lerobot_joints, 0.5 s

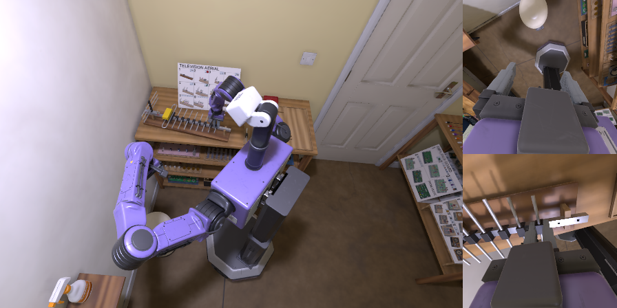R joints 128 -10 -20 103 51 -40 36, 487 -325 83, 0 0 -100, -91 -41 0, 15. L joints 170 53 27 126 -24 -94 73, 379 250 323, 0 0 -100, 0 -100 0, 94. Torso joints 785. Base. Camera -123 451 1233, 29 -47 -83, -80 -59 6
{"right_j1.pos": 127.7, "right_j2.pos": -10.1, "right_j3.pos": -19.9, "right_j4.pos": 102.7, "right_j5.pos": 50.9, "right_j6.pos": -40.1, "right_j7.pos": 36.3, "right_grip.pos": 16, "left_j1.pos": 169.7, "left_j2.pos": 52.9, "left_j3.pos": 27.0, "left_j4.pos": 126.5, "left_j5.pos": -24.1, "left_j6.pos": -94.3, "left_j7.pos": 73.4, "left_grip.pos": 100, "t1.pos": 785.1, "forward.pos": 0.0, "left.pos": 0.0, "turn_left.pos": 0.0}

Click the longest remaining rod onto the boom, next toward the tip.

{"right_j1.pos": 127.7, "right_j2.pos": -10.2, "right_j3.pos": -20.1, "right_j4.pos": 102.4, "right_j5.pos": 50.7, "right_j6.pos": -41.0, "right_j7.pos": 37.1, "right_grip.pos": 27, "left_j1.pos": 169.7, "left_j2.pos": 53.0, "left_j3.pos": 27.0, "left_j4.pos": 126.5, "left_j5.pos": -24.2, "left_j6.pos": -94.3, "left_j7.pos": 73.4, "left_grip.pos": 100, "t1.pos": 785.7, "forward.pos": 0.0, "left.pos": 0.0, "turn_left.pos": 0.0}
